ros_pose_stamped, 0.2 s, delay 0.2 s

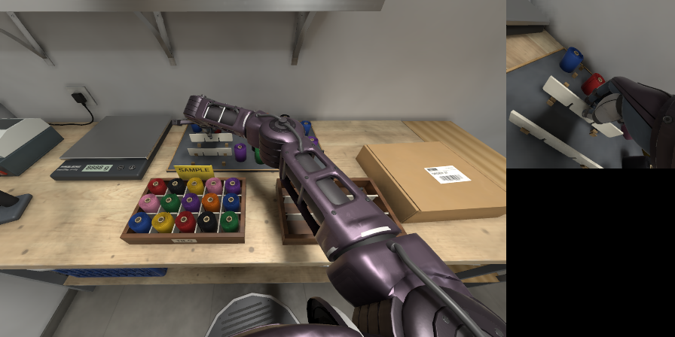R 702 -10 64, 9 -2 -100, 96 -26 9, 0, tips 13 36 104, 21 45 105, 5 45 105, -8 33 51, -18 34 45. Base. Camera 129 -23 463, 66 -18 -73, -27 -96 0
pose: {position: {x: 0.7017, y: -0.0097, z: 0.0637}, orientation: {x: 0.793, y: 0.608, z: 0.028, w: 0.035}}
gripper: {position: 0.0000}
thumb: {thumb_x: 0.0129, thumb_y: 0.0357, thumb_z: 0.1041}
index: {index_x: 0.0208, index_y: 0.0451, index_z: 0.1052}
middle: {middle_x: 0.0055, middle_y: 0.0455, middle_z: 0.1048}
ring: {ring_x: -0.0082, ring_y: 0.0334, ring_z: 0.0505}
little: {little_x: -0.0180, little_y: 0.0340, little_z: 0.0451}
base: {forward: 0.0000, left: 0.0000, turn_left: 0.000}

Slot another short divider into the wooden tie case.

pose: {position: {x: 0.6680, y: -0.0289, z: 0.1184}, orientation: {x: 0.746, y: 0.664, z: 0.028, w: 0.034}}
thumb: {thumb_x: 0.0177, thumb_y: 0.0673, thumb_z: 0.0856}
index: {index_x: 0.0159, index_y: 0.0291, index_z: 0.0974}
middle: {middle_x: 0.0039, middle_y: 0.0305, middle_z: 0.0958}
ring: {ring_x: -0.0082, ring_y: 0.0344, ring_z: 0.0474}
little: {little_x: -0.0181, little_y: 0.0354, little_z: 0.0430}
base: {forward: -0.0001, left: -0.0001, turn_left: 0.000}
